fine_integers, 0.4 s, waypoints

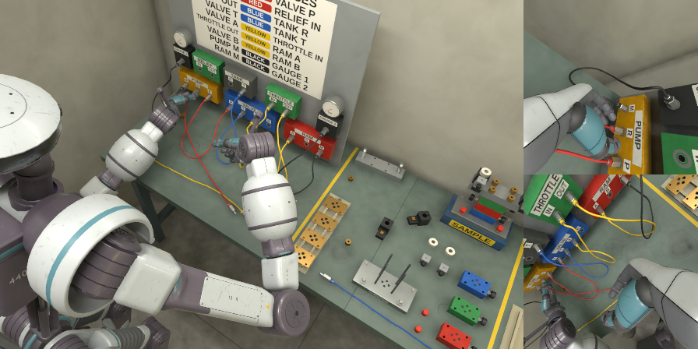R 594 -66 1026, -6 93 -35, 40 -30 -87, 16, tips 22 32 153, 23 83 155, 9 55 93. L 822 274 900, 97 -15 -19, 0 -80 60, 37, tips 22 -29 153, 33 -87 154, 9 -87 154. Base. Camera -68 -651 2067, 50 32 -80, 56 -83 2
59432,-6639,102615,-18894,-4349,-2151,1648,2155,3219,15326,2274,8340,15498,868,5473,9331,82216,27364,90024,20322,5260,15937,3687,2158,-2947,15264,3341,-8694,15432,861,-8653,15405,0,0,0

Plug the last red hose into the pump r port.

59418,-6603,102608,-18891,-4350,-2150,1647,2195,3193,15323,2268,8321,15497,863,5459,9358,83326,27107,89719,20386,5222,15958,3692,2168,-2938,15260,3338,-8665,15430,862,-8571,15396,-9,-4,-1
